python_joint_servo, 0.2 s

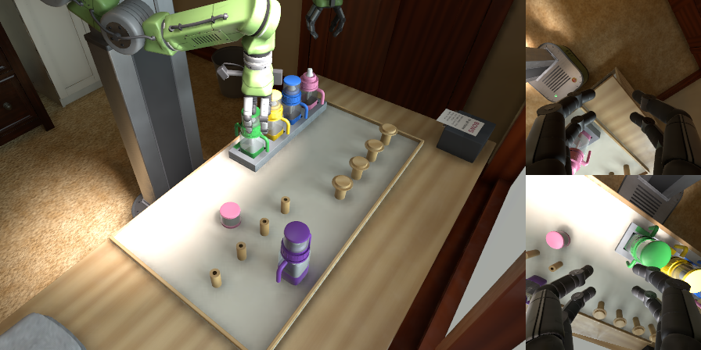R joints -21 -29 74 63 127 139 25, 421 -67 202, 0 0 -100, -54 84 1, 55, tips 19 -36 146, 18 36 147, -18 36 147, -18 -36 147. L joints 57 -40 84 57 136 125 -50, 265 483 173, 0 0 -100, 63 77 0, 52, tips 19 34 146, 18 -34 146, -18 -34 146, -18 34 146. Torso joints 785. Base. Camera 883 -626 760, -43 54 -72, 78 62 0
right.servo_j([-0.360, -0.502, 1.294, 1.101, 2.215, 2.432, 0.435])
right.gripper.move(0.055)
right.move_thumb(0.019, -0.036, 0.146)
right.move_index(0.018, 0.036, 0.147)
right.move_middle(-0.018, 0.036, 0.147)
right.move_ring(-0.018, -0.036, 0.147)
left.servo_j([0.998, -0.704, 1.462, 0.994, 2.375, 2.186, -0.880])
left.gripper.move(0.052)
left.move_thumb(0.019, 0.034, 0.146)
left.move_index(0.018, -0.034, 0.146)
left.move_middle(-0.018, -0.034, 0.146)
left.move_ring(-0.018, 0.034, 0.146)
torso.move(0.785)
base.move(0.000, 0.000, 0.000)

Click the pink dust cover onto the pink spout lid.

right.servo_j([-0.233, -0.499, 1.234, 1.109, 2.274, 2.335, 0.333])
right.move_index(0.018, 0.035, 0.147)
right.move_ring(-0.018, -0.035, 0.147)
left.servo_j([0.997, -0.705, 1.463, 0.995, 2.374, 2.185, -0.880])
